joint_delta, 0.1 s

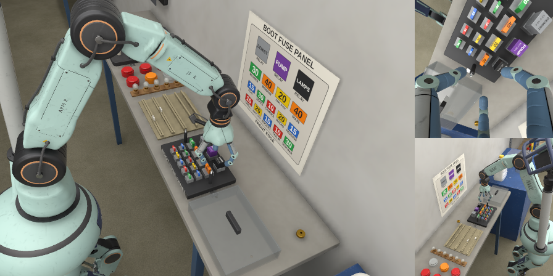R joints 10 17 106 2 49 -14, 446 -78 1002, 1 0 -100, 100 5 1, 68, tips 0 -42 146, 36 21 147, -36 20 146. Torso joints 278. Base. Camera 61 -675 1753, 37 63 -69, 89 -44 7

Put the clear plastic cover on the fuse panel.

R565497508506496414501t500500500i500500500m500500500
